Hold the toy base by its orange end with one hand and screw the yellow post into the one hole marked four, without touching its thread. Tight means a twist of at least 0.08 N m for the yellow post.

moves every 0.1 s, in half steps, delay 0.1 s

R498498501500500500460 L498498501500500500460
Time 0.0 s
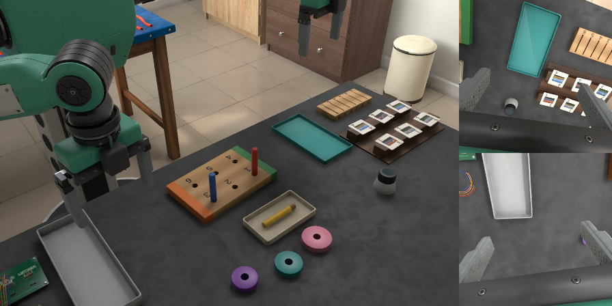C538 R455619368499600500570501571110e363577370 L551606480500600500570500572110e537564572

R511502509500510500460 L493498497498500501460
R532508521500524500460 L488498494497500502460
R557514536500538500460 L482498488496498505460
R577520546500552500473 L477500484495498506500
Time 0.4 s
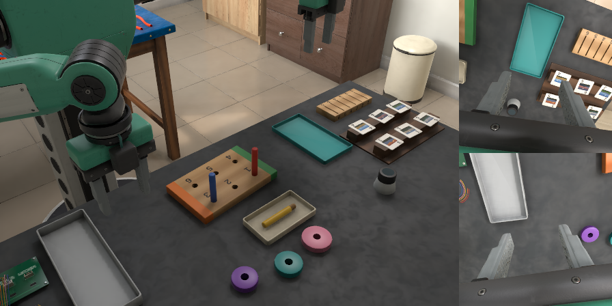C538 R462621372499600500581501558037e370577371 L549606478498600498569503572039e537565571

R588524553500562500500 L473500482493498507500
R590526554500564500500 L471500483491496509500
R588528556499562498500 L472498481491496509500
R588528556499562498500 L472498481493498507500
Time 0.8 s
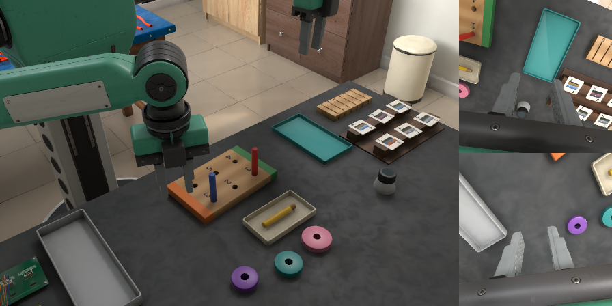C538 R482627384499600500599501515031e390579377 L544606474492599492567511573039e537566570

R587530554499562498500 L471498479493498507500
R586532552499562498500 L471498479494498509500
R586536552499560498500 L470498482494498509500
R584538551500560497500 L470498482493498507500e501502492
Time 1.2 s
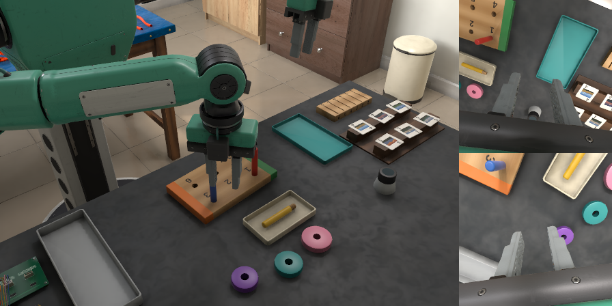C538 R502634395499600500595501469031e409582387 L538606470486598487565519574039e538567568

R583542552500560497500 L469498480491498509500e501502492
R581546549500558500500 L471496479491496509500e501504492
R571552543500550500500 L472498481493496507500e502504489
R560558536499542498500 L476498483496498508500
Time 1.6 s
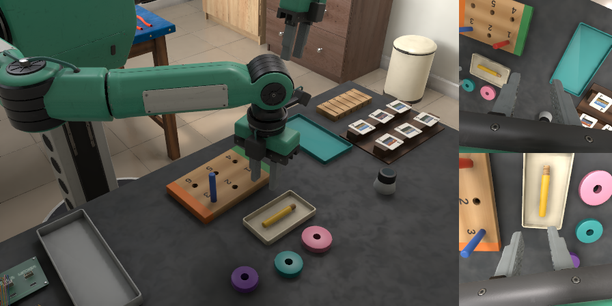C538 R519645406499600501574501433031e427588402 L532606466481596481562527574039e538567568

R539554524499530498500 L478498486496500505500
R519546513499518498500 L482498488496500505500
R505528504 L488498494
R500510500 L493498497498498501500
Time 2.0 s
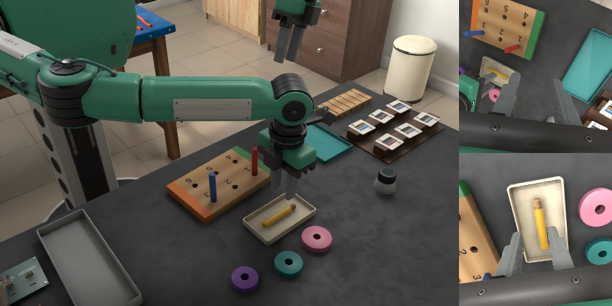C538 R526655409499600500563501422031e433593410 L529606463477595479561531573039e538568566

hold
R497498502
hold
hold
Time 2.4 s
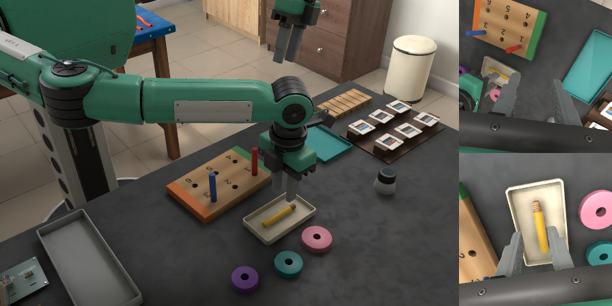C538 R526655409499600500563500422031e433593410 L529606463477595479560531574039e538568567

hold
R493496500 L496496501
hold
R494496499 L494496499
hold
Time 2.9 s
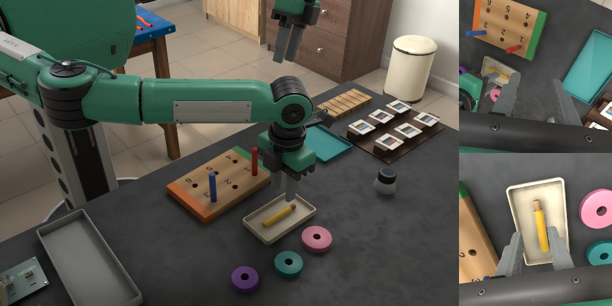C538 R525655409499600500563500422031e432593409 L529606463477595479560531574039e538568567

hold
R499512496
R500528493500502497500
R500544493
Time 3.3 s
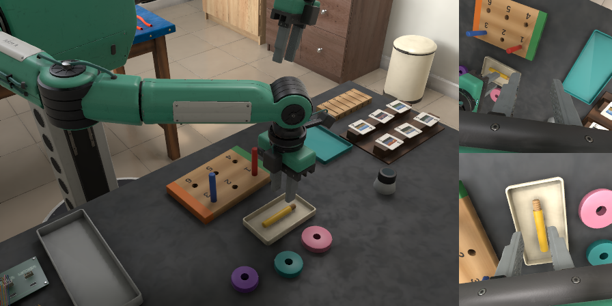C538 R526656409499600500563500422031e433593410 L529606463477595479560531574039e538568567

R499552496
R497544500
R497528500
hold
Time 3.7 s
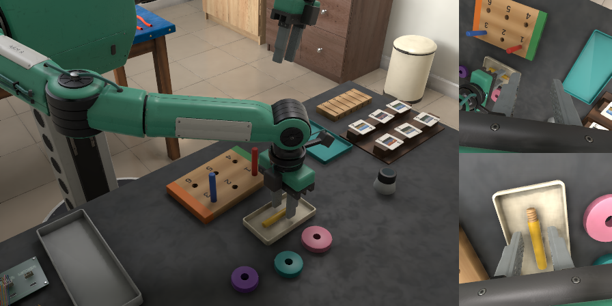C538 R526666408500600500562500422031e433599412 L529606463477595479560531574039e538568567

R496502501
hold
hold
R497496500500500500470
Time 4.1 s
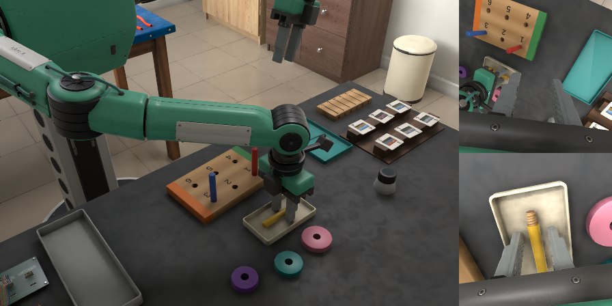C538 R526668408500600500562500422031e433600412 L529606463477595479560531574039e538568567

hold
hold
R496498501
R496494501
R496474501502508499500 L489498495498500501500
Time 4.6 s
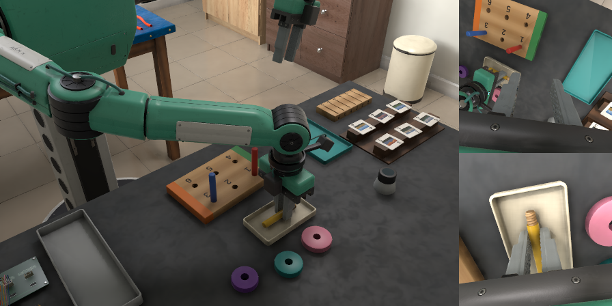C538 R526668408500600500562500422013e433600412 L529606463477595479560531574039e538568567

R492452503502518496500 L483498490497500502500
R483444504507536493500 L474500484495500506500
R477448506511552492500 L471500479493500507500
R474456508515558494500 L469502477493498507500
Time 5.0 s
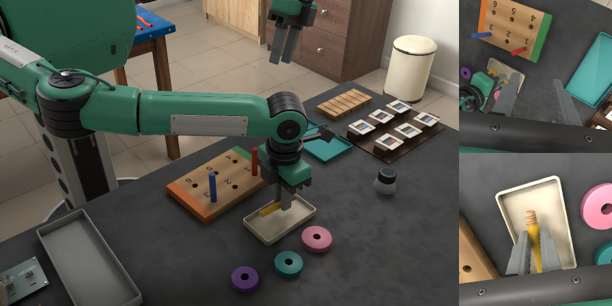C538 R524659408504600503546501411013e427595404 L525606460474593476559535573039e538569565

R471464511515558494500 L468502479494498509500
R471470511518558495500 L468502479494500509500e501502487
R470470509518560495500 L469500477493500507500e501502487
R468474510519560496500 L468500479493498507500
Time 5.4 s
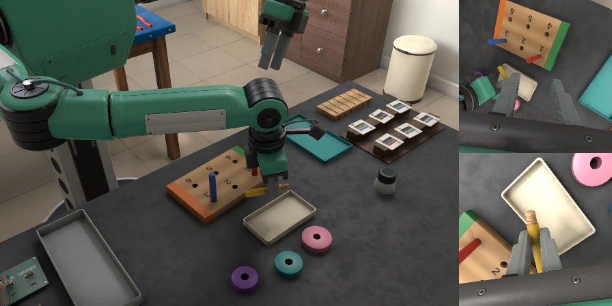C538 R519652410512599511503511401013e418594394 L519607455469590471556542571039e539570563

R468474510520558498500 L468502479493498507500
R466478511522558499500 L469502477493500507500
R465478510523558501500e457498469 L471502479493500507500
R465478510526556502500e462502473 L469502480493498507500
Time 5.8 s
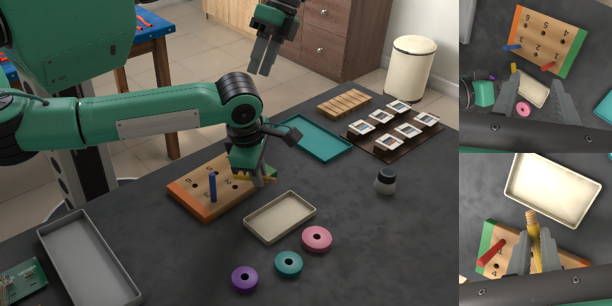C538 R512647413521596518461525412013e407595386 L513608450464587466553549569039e539572561

R465478510527556503500 L468502479493498507500
R464480511527556503500 L469504477494500509500
R465480510528554505500 L471506479494500509500
R465478510529554507500 L471502479493498507500
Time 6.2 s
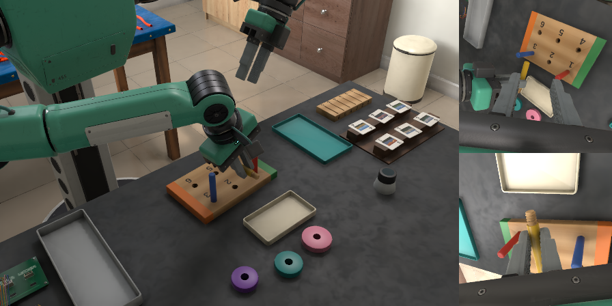C538 R505643415529592526428539442013e397596380 L507609446459583462549555567039e540574558

R464478511529554507500 L471502479493498507500
R464480511530552508500 L471504479493500507500
R464480511531552510500 L471506479495500506500e500506483
R465482513534552510500 L471506479495500506500
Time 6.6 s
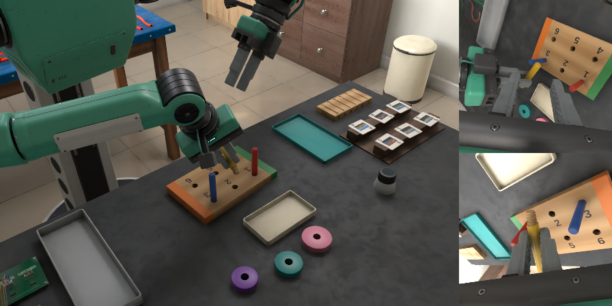C538 R498638417536587533411543485013e386598376 L501610441454578458546561565039e540576555

R464480511534550510500 L471504479495500506500
R464480511535548512500 L471506479495500506500
R462482512536548514500 L472508481495498506500
R462482512536548514500 L473510482495498506500
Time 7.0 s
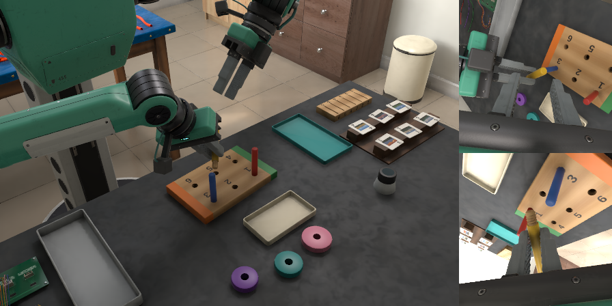C538 R490635419543581540410533530013e376600373 L495612436451575455542566562039e540579552

R464480511538546512500 L473510482495500506500
R466482511536540514500e458502493 L476510483
R470484509532534514500 L480510485497500502500
R476488507525528512500 L486510490
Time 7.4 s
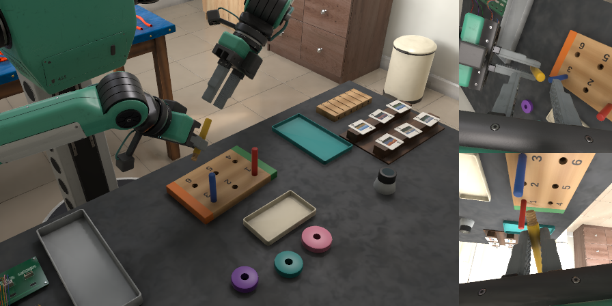C538 R483631422549574546424511564013e366600371 L490614432449572453540569561039e540581548

R483490507519520506500 L491508494
R489494505511510505500 L493504497
R495498503504502502500
hold
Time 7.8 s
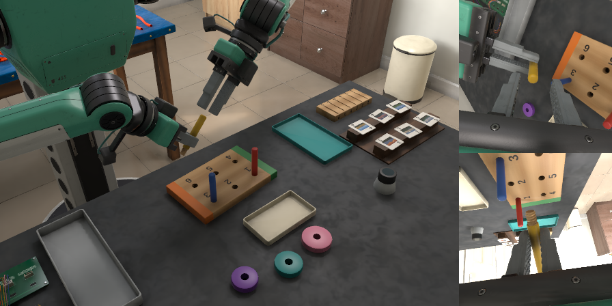C538 R480629422552571548432500573013e363600371 L489616430448571452539570560039e540582547

hold
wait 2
R501498502 L500498503
R502498503
L500498503
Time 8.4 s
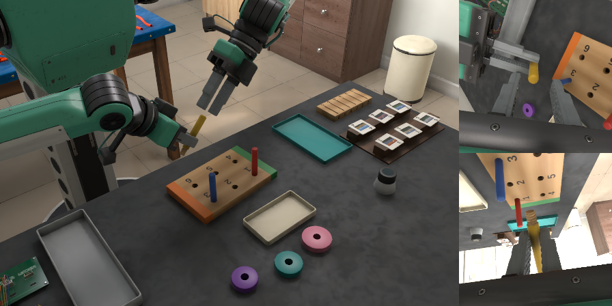C538 R480630423551571548432499573013e363600371 L489616430448571452539569560039e540582547

hold
hold
L494506495
L488514486
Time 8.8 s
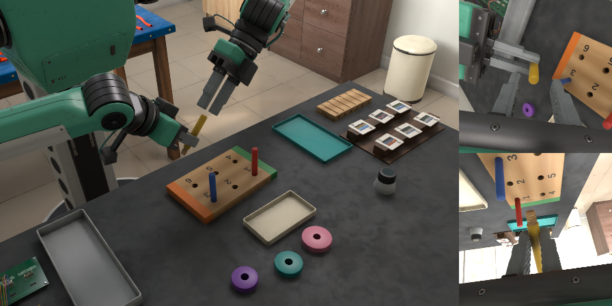C538 R480629423551571548432500573013e363600371 L488617430448571452539570560039e539582547

L481522479e497504475
L477528477
L479524483
L486516490
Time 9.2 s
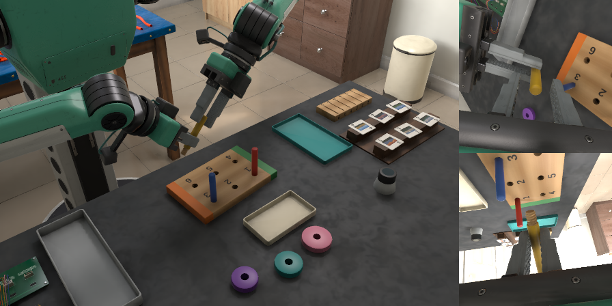C538 R480630423551571548432499573013e363600371 L484622425448571452539569560039e539583541

L493506497
hold
hold
L498498501500500500462
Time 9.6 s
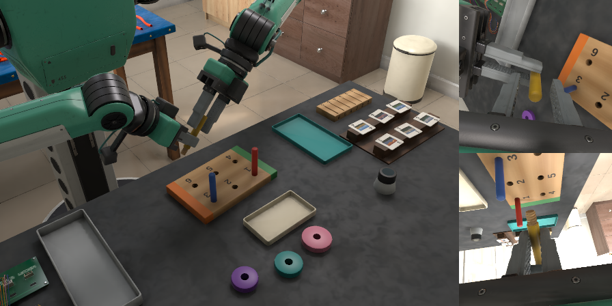C538 R480630423551571548432500573013e363600371 L484623425448571452539569560039e539584540

hold
hold
hold
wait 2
R498498501500500500523
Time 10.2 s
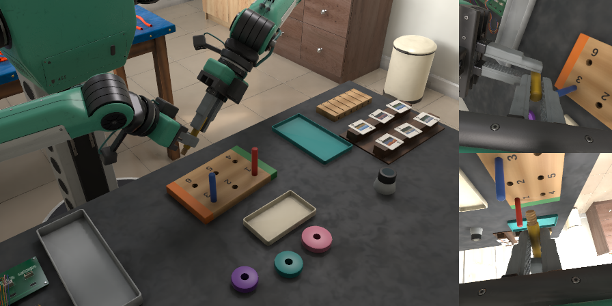C538 R480630423551571548432500573013e363600371 L484623425448571452539569560013e539584540

hold
hold
hold
R494494499 L503496508506496501500
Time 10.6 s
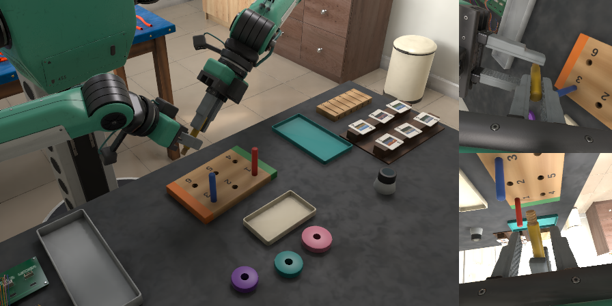C538 R480630423551571548432499573036e363600371 L484623425448571452539569560013e539584540

R487486492 L511496516516488501500
R477486482497500502500 L520498528526478499500
R469498473495500503500 L524504534537468496500
R470518475493500505500 L525510539541462496500
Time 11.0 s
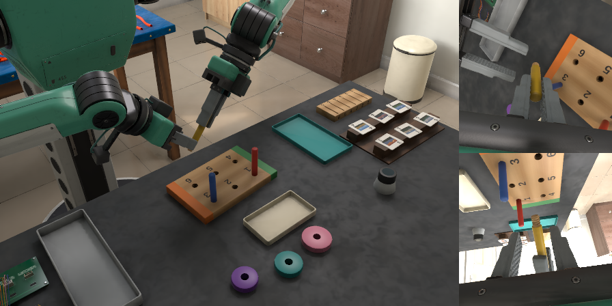C538 R476628419550573547432500573036e359599370 L488624430455579458528557577013e539577542

R479540483493500507500 L525514536543458495500e491446491
R490554492491500509500 L525516536541456493500e490446490
R496558498493500507500 L525518536538456491500e488450486
R501556502495500506500 L522522536535456487500e489460484
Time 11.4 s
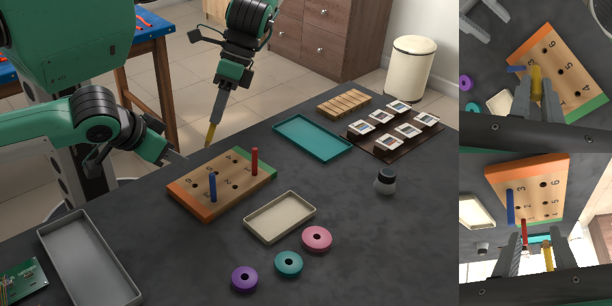C538 R473639416546577543432500573036e358601370 L493628438471591472501529596013e537566541

R502556503495500506500 L522524536532454487500e488468479
R505556507493500505500 L521528534531452485500e487468478
R507556510495500503500 L521532534530452484500e486470473
R508552511497500502500 L520536532527454483500e487476470
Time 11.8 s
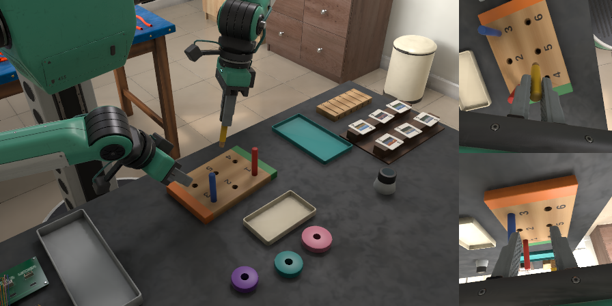C538 R475651417543581540432500573036e361605371 L498634445488598488469508595013e534558537

R509548509497500502500 L518542529522456482500
R509538509497502502500 L513544522516466484500
R507526510 L508540514510480490500
R504516509 L503530508505490497500
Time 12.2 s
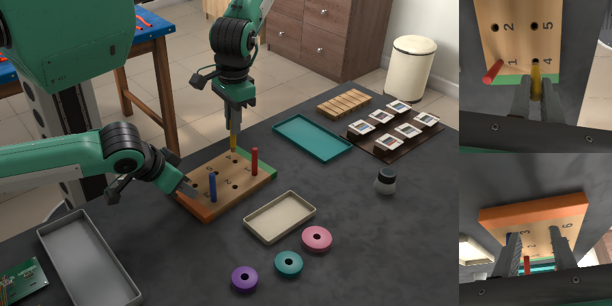C538 R476660419542582539432500573036e363608372 L501643449499600498447501585013e532556533

L501514504
hold
hold
hold
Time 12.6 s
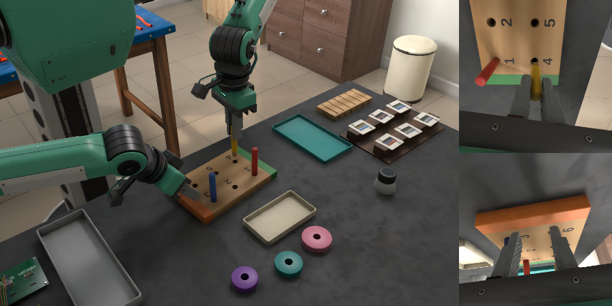C538 R477661419542582538432500574036e364609372 L502646450500600500445500584013e532558531

R500502500
R499510498
R499516498
R499514498
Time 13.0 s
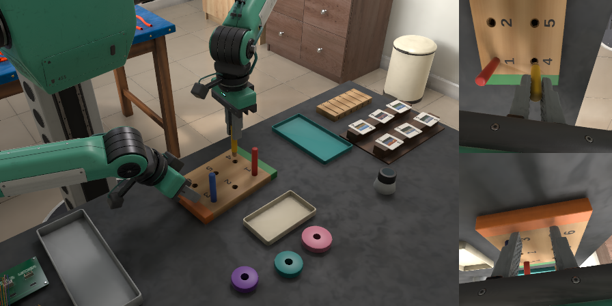C538 R477663419542582538432500574036e364610373 L502646450500600500445500584013e532558531

R498512501
R498514501
hold
hold
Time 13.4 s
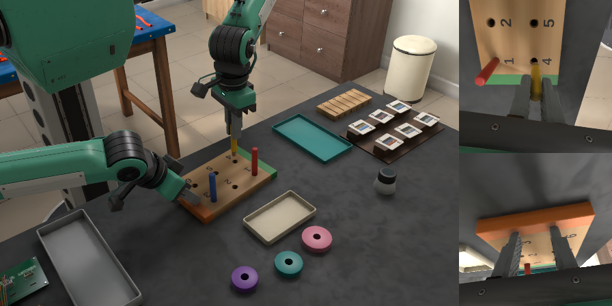C538 R477664419543582539432501574036e364610373 L501645450500600500445500584013e532558531

L502506499
L502512496
L502516496
R498512501 L502516499
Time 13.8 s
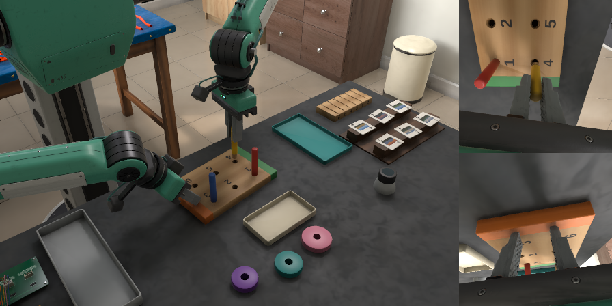C538 R477664419543582539432500574036e364611373 L502648449500600500445500584013e532559530

R498510501 L502512499
L500508500
hold
hold
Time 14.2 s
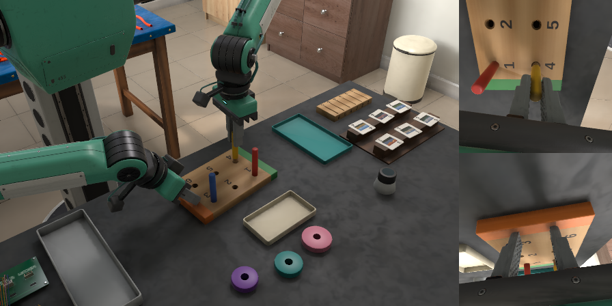C538 R477664419543582539432500574036e364610373 L502650449500600500445500584013e533561530

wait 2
L498498501
L500502500
L500504500502520499500
L498504501500558500500
L498504501500584500500
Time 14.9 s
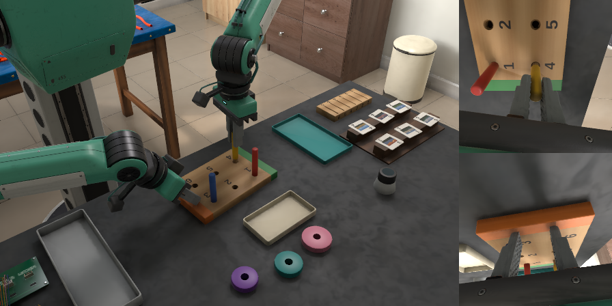C538 R477664419543582539432501574036e364610373 L502650449500600500455500589013e533562530

L498502501500592500500
L498502501500592500500
L498502501500592500500
L498502501500594500500
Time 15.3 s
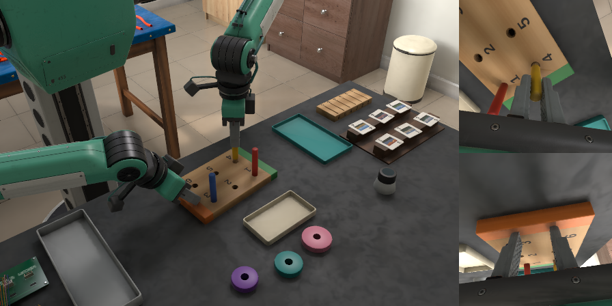C538 R477664419543582539432500574036e364610373 L502650449500600500521500598013e534566531

L498500501500594500500
L498502501500592500500
L498502501500592500500
L498500501500592500500
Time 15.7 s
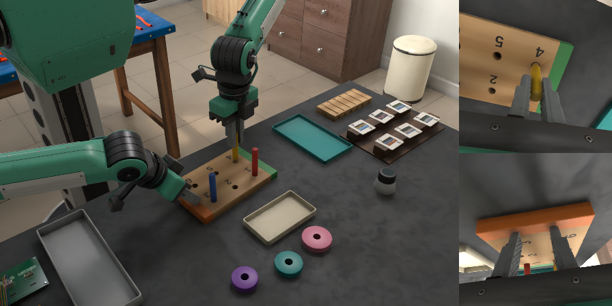C538 R477664419543582539432500574036e364610373 L502651449500600500579500562013e535569532

L498502501500592500500
L498502501500592500500
L498500501501592502500
L498500501501592502500
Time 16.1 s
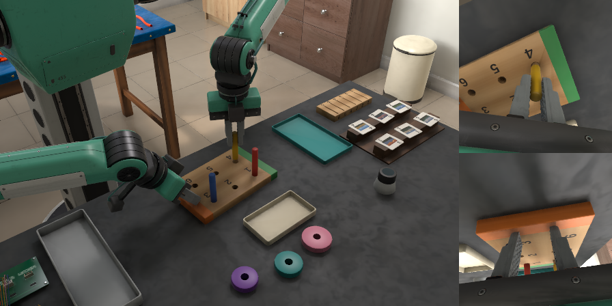C538 R477664419543582539432500574036e364610373 L502651449500600500600500497013e536573532

L498502501498592501500
L498502501498592501500
L498502501501590502500
L498502501501590502500
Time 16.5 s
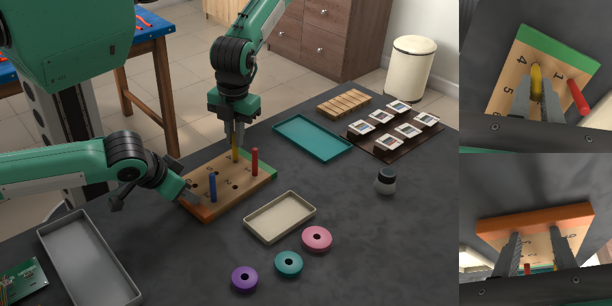C538 R477664419543582539432500574036e364610373 L502651449500600500575500434013e536575532

L498502501501592502500
L500500500501592502500
L500502500501592502500
L500502500500592500500
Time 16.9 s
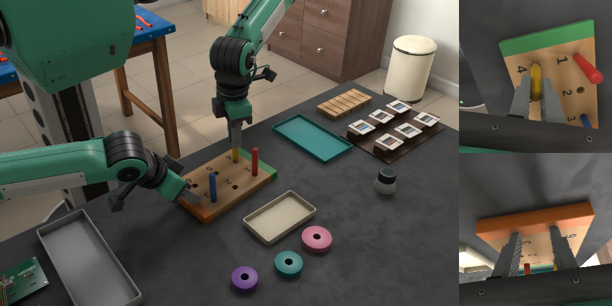C538 R477664419543582539432500574036e364610373 L502651449500600500516500401013e537578533

L500502500500592500500
L500500500501590502500
L500502500501590502500
L500502500500592500500
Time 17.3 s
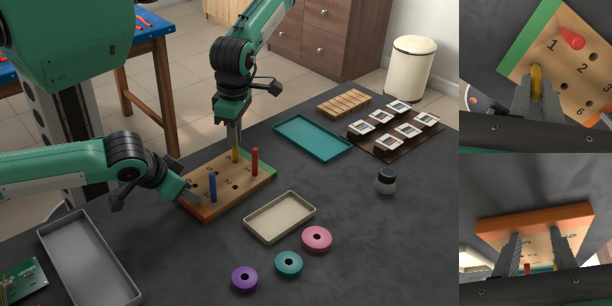C538 R477664419543582539432500574036e364610373 L502651449500600500449500414013e537580533

L500502500500592500500
L499500498500592500500
L499500498500592500500
L499502498500592500500
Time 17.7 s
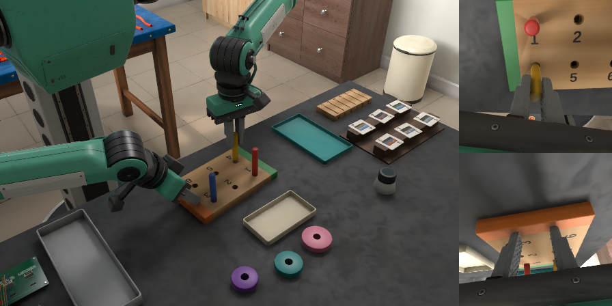C538 R477664419543582539432500574036e364610373 L502651449500600500406500466013e537582534

L499502498500576500500
L499502498500542500500
hold
hold
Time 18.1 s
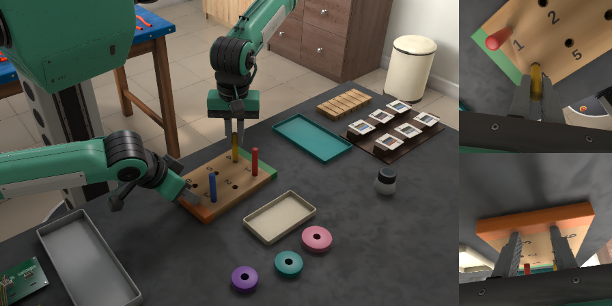C538 R477664419543582539432500574036e364610373 L502651449500600500400500510013e537583534

L500500500500500500500
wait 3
L500498500500500500500
hold
hold
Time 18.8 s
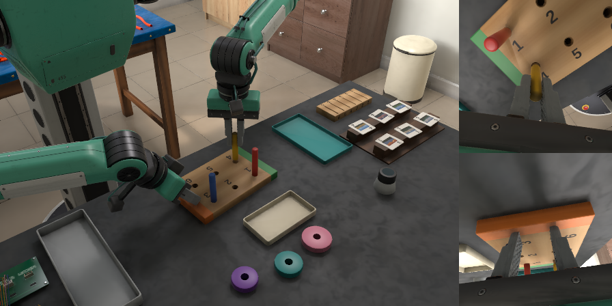C538 R477664419543582539432500574036e364610373 L502651449500600500401500511013e537583534

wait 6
L498498501500500500510
hold
hold
hold
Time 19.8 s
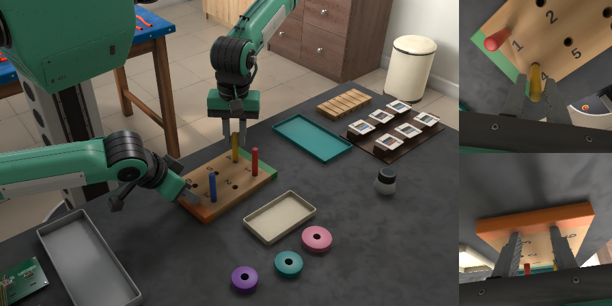C538 R477664419543582539432500574036e364610373 L502651449500600499401500511023e537583534

L500500500502484499500
L500502500502442499500
L497502500500406500500
L498500501500392500500e498502494
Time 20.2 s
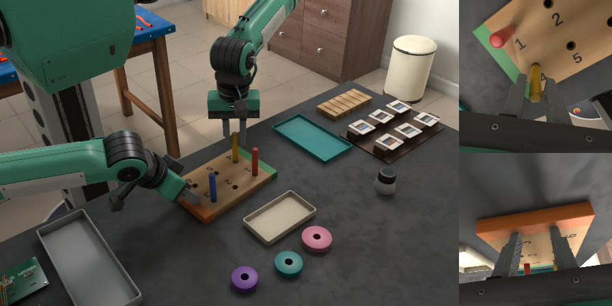C538 R477664419543582539432500574036e364610373 L502651449500600500402500482023e537584534

L498500501500390500500
L500500500499390498500e498500494
L498500501500390500500
L498498501500390500500e498498497
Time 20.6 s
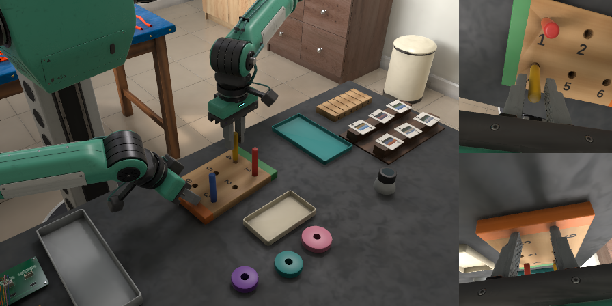C538 R477664419543582539432500574036e364610373 L502651449500600500446500416023e537583534

L501500502502390499500
L500498500502390499500
L500496500500390500500e500496497
L498500501500390500500
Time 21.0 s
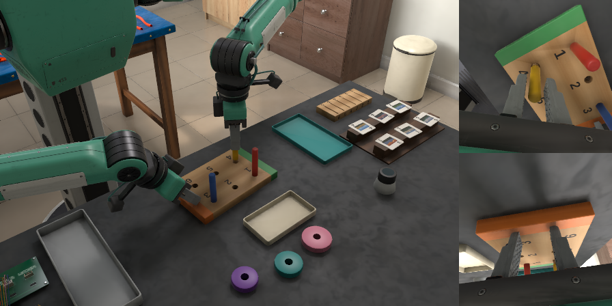C538 R477664419543582539432500574036e364610373 L502651449500600501526501404023e537583533

L498500501500390500500
L498502501500390500500e499500498
L501498502499390498500
L498498501500390500500
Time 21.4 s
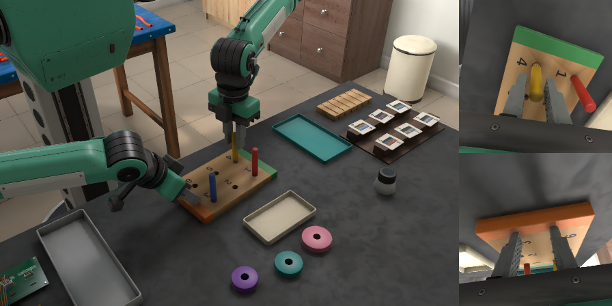C538 R477664419543582539432501574036e364611373 L502652449500600500589500454023e537583534

L498498501500390500500
L500500500500390500500e498500494
L500498500500390500500
L498498501500390500500e500496500
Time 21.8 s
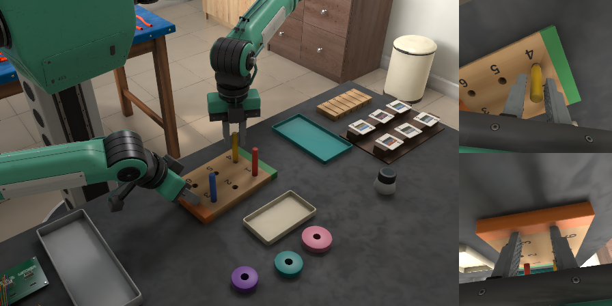C538 R477664419543582539432500574036e364610373 L502651449500600500594500535023e537583534

L500500503500390500500
L500498500500390500500
L500498500500390500500e499502496
L498500501500390500500
